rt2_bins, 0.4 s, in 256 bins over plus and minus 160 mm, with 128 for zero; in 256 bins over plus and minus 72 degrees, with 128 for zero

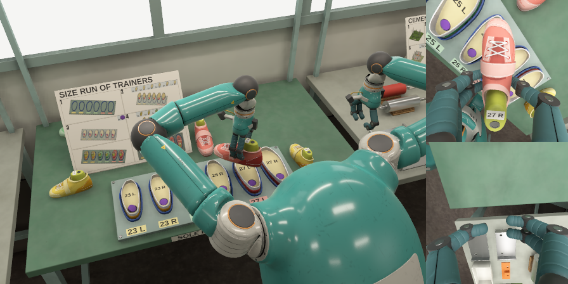R 303 -420 135, -1 0 -100, 96 -27 -1, 27, tips 0 -23 129, 12 22 130, -12 22 131. L 398 8 147, 1 1 -100, 53 -85 0, 42, tips 0 30 145, 12 -30 147, -12 -28 147. Base. Camera -353 534 1015, 65 -36 -67, -51 -86 -2

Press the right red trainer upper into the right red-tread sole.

0 128 128 128 128 128 128 199 128 128 128 128 128 128 128 128 128 105 60 109 128 128 66 199 128 128 128 128 128 128 128 128 128 128 128 128
